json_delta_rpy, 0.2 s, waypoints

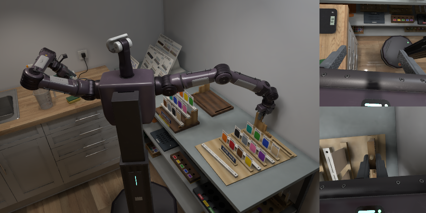R 126 -820 108, 19 8 -98, 38 -93 0, 12. L 333 378 360, 22 -60 -77, -94 -35 0, 110. Base. Camera -1214 -172 1162, 82 0 -57, -3 -100 -5

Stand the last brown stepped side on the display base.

{"right": {"position": {"x": 1.3, "y": 0.0, "z": 20.6}, "rotation": {"roll": 0.3, "pitch": -0.4, "yaw": -0.5}, "grip": 0.00}, "left": {"position": {"x": -0.1, "y": 0.2, "z": 0.0}, "rotation": {"roll": 0.0, "pitch": -0.1, "yaw": 0.0}}, "base": {"forward": 0.1, "left": 0.0, "turn_left": 0.0}}
